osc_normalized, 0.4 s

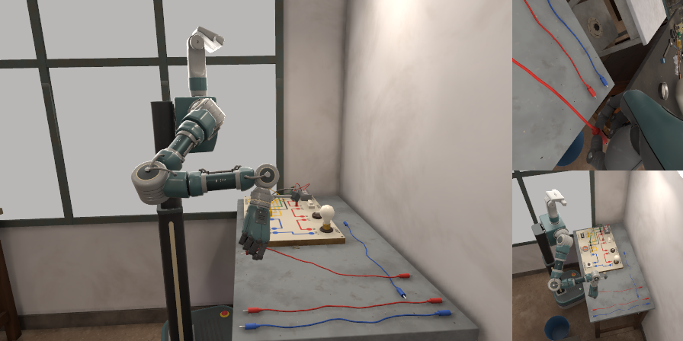R 119 -504 910, -29 32 -90, -17 -94 -28, 0, tips 17 36 106, 20 58 108, 7 44 64, -10 41 57, -22 41 52. Base. Camera -75 -1246 1323, 27 94 -22, 96 -28 -2

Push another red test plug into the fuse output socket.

[0.015, -0.144, 0.638, 0.033, -0.677, 0.251, 1.00, 0.010, 0.035, -0.023, 0.011, -0.027, -0.028, 0.000, 0.003, -0.006, 0.001, 0.007, -0.007, -0.001, 0.002, -0.006, 0.000, 0.000, 0.000]
